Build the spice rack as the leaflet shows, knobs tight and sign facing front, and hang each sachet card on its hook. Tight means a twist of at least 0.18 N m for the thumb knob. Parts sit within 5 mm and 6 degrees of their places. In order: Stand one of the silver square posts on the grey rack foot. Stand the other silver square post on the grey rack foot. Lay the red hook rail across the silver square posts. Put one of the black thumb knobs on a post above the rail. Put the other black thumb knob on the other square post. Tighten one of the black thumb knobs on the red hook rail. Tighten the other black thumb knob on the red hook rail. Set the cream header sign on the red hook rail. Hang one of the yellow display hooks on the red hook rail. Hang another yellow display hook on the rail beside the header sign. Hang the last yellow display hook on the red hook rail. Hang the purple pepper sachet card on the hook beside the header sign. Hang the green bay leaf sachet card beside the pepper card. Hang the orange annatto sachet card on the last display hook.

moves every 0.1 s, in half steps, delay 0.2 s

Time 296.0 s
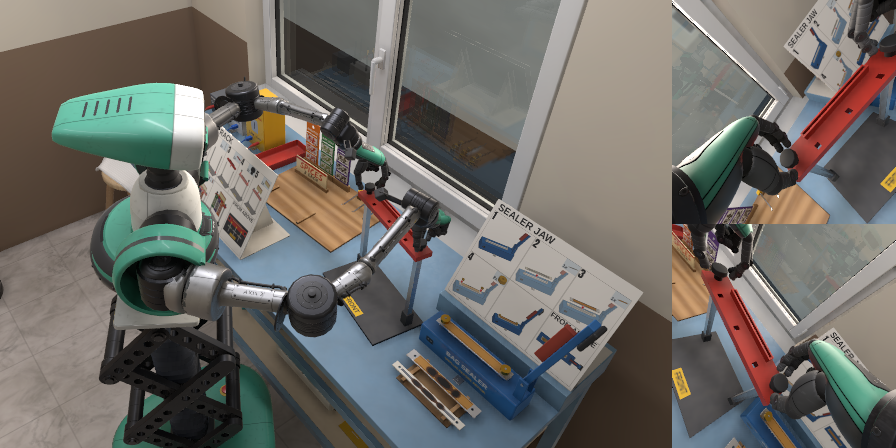C541 R559747518500600499533501594033t515523625i524571625m507571625r490541564l478540557e495715438 L531748573501600500407500463033t515477625i524429625m506429625r490460563l478460557e444714620

R496500502502438500500 L498498500502440502500
R496500500500472500500 L496500500502472502500r500500502l500500501
Rl501499501
L498498498
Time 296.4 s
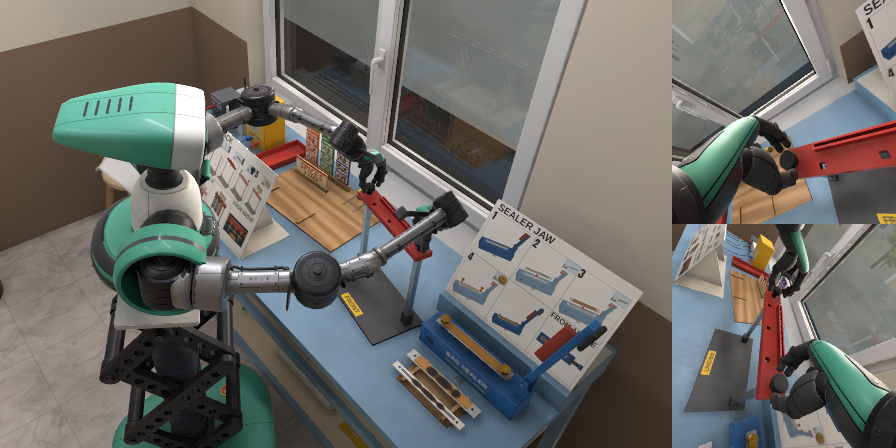C541 R559748519500600501489499599033t515523625i524571625m507571625r490540566l478540559e495713452 L531748573501600500431501427033t515477625i523429625m506429625r490460565l478460558e453713614

hold
Ll501501501
L500502500
R500500500 L502502500
